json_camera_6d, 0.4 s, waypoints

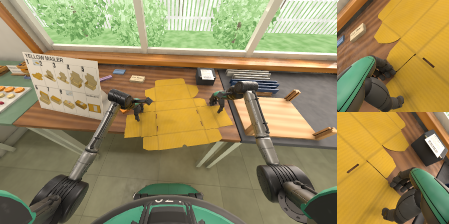R 276 -26 659, 5 71 70, -30 -66 69, 51, tips 15 13 124, 21 78 125, 4 80 125, -12 81 122, -27 83 109. L -160 16 624, -1 72 70, -5 70 -72, 52, tips 15 -13 124, 21 -80 126, 4 -81 125, -12 -81 122, -27 -83 109. Base. Head 0 45. Camera 1301, 0 -62 -79
{"right": {"position": [0.276, -0.026, 0.659], "rotation": [-0.954, 0.241, -0.180, -0.297, -0.663, 0.687], "gripper": 0.051, "thumb": [0.015, 0.013, 0.124], "index": [0.021, 0.078, 0.125], "middle": [0.004, 0.080, 0.125], "ring": [-0.012, 0.081, 0.122], "little": [-0.027, 0.083, 0.109]}, "left": {"position": [-0.160, 0.016, 0.624], "rotation": [0.999, 0.036, -0.030, -0.046, 0.697, -0.716], "gripper": 0.052, "thumb": [0.015, -0.013, 0.124], "index": [0.021, -0.080, 0.126], "middle": [0.004, -0.081, 0.125], "ring": [-0.012, -0.081, 0.122], "little": [-0.027, -0.083, 0.109]}, "base": [0.000, 0.000, 0.000], "head": [-0.007, 0.793]}

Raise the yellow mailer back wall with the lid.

{"right": {"position": [0.282, 0.009, 0.635], "rotation": [-0.973, 0.185, -0.134, -0.225, -0.664, 0.713], "gripper": 0.050, "thumb": [0.015, 0.013, 0.124], "index": [0.021, 0.076, 0.125], "middle": [0.004, 0.081, 0.125], "ring": [-0.012, 0.081, 0.122], "little": [-0.028, 0.083, 0.109]}, "left": {"position": [-0.157, 0.024, 0.622], "rotation": [0.991, 0.102, -0.084, -0.131, 0.681, -0.720], "gripper": 0.052, "thumb": [0.015, -0.013, 0.124], "index": [0.022, -0.079, 0.126], "middle": [0.004, -0.081, 0.125], "ring": [-0.012, -0.081, 0.122], "little": [-0.028, -0.083, 0.109]}, "base": [0.000, 0.000, 0.000], "head": [-0.007, 0.793]}
